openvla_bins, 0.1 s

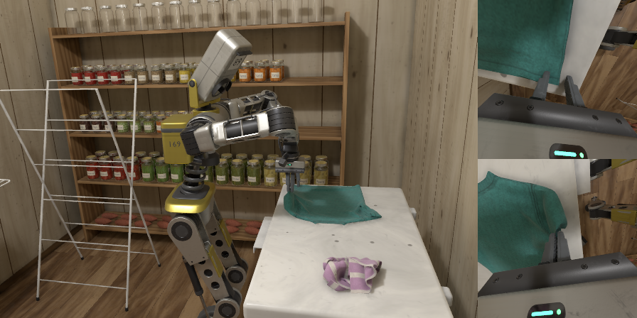R 202 116 1617, 4 95 30, -97 -3 23, 4. L 247 113 1850, 13 95 28, -97 6 25, 30. Base. Camera 1535, -4 -95 -30

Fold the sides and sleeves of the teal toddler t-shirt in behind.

128 128 128 128 128 128 12 128 128 128 128 128 128 59 128 128 128
